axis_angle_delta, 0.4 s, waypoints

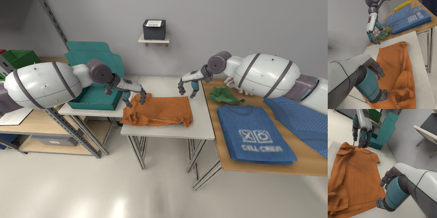R 775 -141 102, -1 -1 -100, 59 81 -1, 39, tips 21 28 153, 30 88 155, 5 88 154. L 700 159 95, -1 2 -100, -51 86 2, 45, tips 21 -26 153, 30 -91 155, 6 -91 154. Base. Head 0 48. Camera 216 0 584, 67 0 -74, 0 -100 0

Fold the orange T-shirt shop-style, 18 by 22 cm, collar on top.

right position: 1.2 0.1 -1.0; rotation: -0.03 0.04 -1.00 17.7; gripper: 4.0; thumb: 0.0 0.1 0.0; index: 0.0 0.0 0.0; middle: 0.0 0.0 0.0
left position: 5.3 0.3 0.8; rotation: 0.05 0.03 1.00 18.7; gripper: 4.8; thumb: 0.1 0.3 0.0; index: -0.1 -0.2 0.0; middle: 0.0 -0.1 0.0
base: 0.0 0.0 0.0
